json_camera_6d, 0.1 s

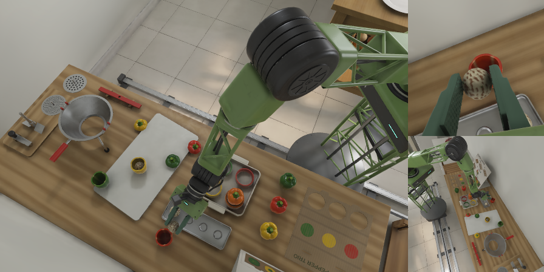R -105 303 914, -51 84 20, -80 -54 26, 36. Base. Camera 1055, 1 -44 -90
{"arm": {"position": [-0.105, 0.303, 0.914], "rotation": [-0.326, 0.030, -0.945, -0.798, -0.544, 0.258], "gripper": 0.036}, "base": [0.000, 0.000, 0.000]}

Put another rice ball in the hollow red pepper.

{"arm": {"position": [-0.107, 0.304, 0.914], "rotation": [-0.326, 0.030, -0.945, -0.798, -0.544, 0.258], "gripper": 0.034}, "base": [0.000, 0.000, 0.000]}
